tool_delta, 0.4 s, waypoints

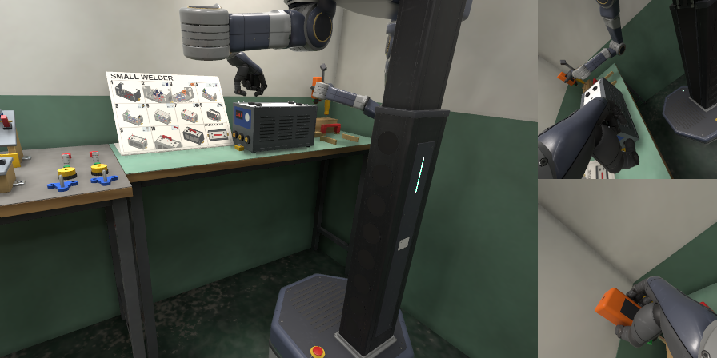R 255 52 1587, -41 6 91, 91 -1 41, 36, tips 14 18 124, 21 69 126, 4 69 125, -12 69 121, -28 68 109. L -57 73 974, 0 100 0, -83 0 -55, 16, tips 17 -25 106, 17 -69 107, 7 -43 74, -10 -41 66, -21 -39 60. Base. Camera 1104, 2 34 94, 100 -5 0

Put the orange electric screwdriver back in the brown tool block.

R513501498500500500485t500535489i500483495m500491497r501495499l501497500 L500500500500500500501t500500500i500500500m500500500r500500499l500500500 B500500500
